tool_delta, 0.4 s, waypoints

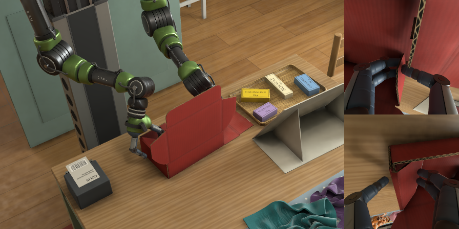R -155 1244 1162, 33 93 -17, 77 -16 61, 58, tips 0 -36 141, 12 40 143, -12 39 146. L 56 1268 1252, -6 97 -25, 78 20 59, 0, tips 0 6 126, 12 -9 130, -12 -6 129. Base. Camera 1293, -5 68 73, 100 7 0

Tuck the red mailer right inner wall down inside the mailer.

R503492505498500498498t500500500i500496499m500499499 L504501508500501500500t500484489i500518487m500513493 B500500500
